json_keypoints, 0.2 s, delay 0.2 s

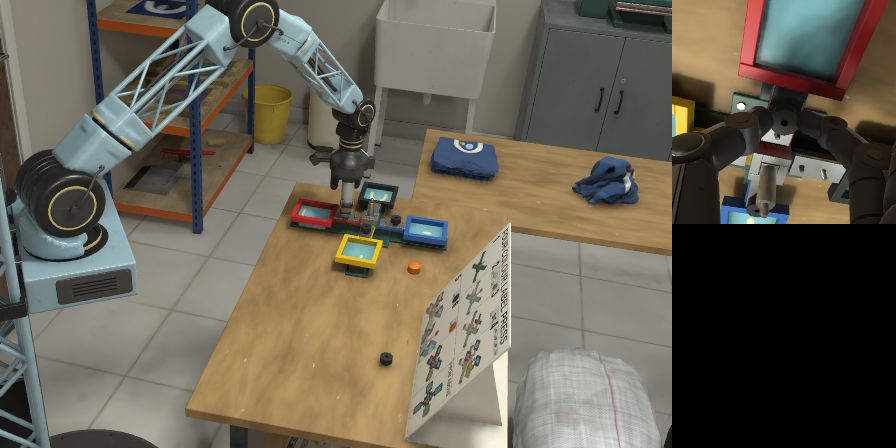R 778 219 69, 0 0 -100, 39 92 0, 19, tips 0 -22 175, 30 113 167, 0 21 177, -30 119 162. Base. Camera -27 -1409 1117, 37 77 -52, 92 -39 7
{"arm": {"points": [778.2, 218.8, 189.1, 770.4, 200.6, 69.2, 785.7, 236.4, 69.1], "thumb": [0.0, -21.7, 175.1], "index": [30.3, 112.7, 166.9], "middle": [0.0, 20.5, 177.2], "ring": [-30.3, 118.8, 162.2]}, "base": [0.0, 0.0, 0.000]}

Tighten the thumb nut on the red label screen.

{"arm": {"points": [778.1, 216.1, 187.0, 771.8, 205.9, 67.1, 784.2, 226.2, 67.0], "thumb": [0.0, 7.1, 160.9], "index": [30.3, 108.6, 169.5], "middle": [0.0, -23.7, 152.7], "ring": [-30.3, 105.8, 170.9]}}
